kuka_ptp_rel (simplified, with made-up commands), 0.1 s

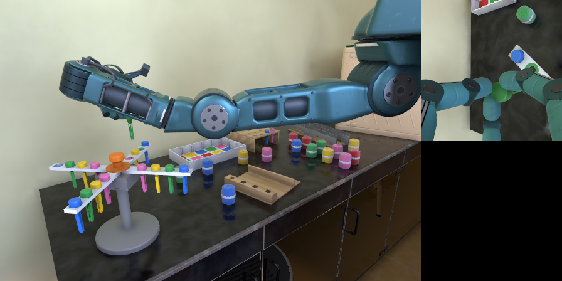R joints -48 78 36 -89 -97 -114, 621 280 317, 48 -54 -69, -46 52 -72, 13, tips 0 -9 147, 16 9 151, -16 9 151. Torso joints 456. Base. Camera -79 630 475, 69 -65 -32, -69 -72 -4

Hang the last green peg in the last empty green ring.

PTP_REL {A1 -0.06, A2 0.16, A3 -0.54, A4 0.02, A5 -0.05, A6 0.40}
GRIP(0.0)
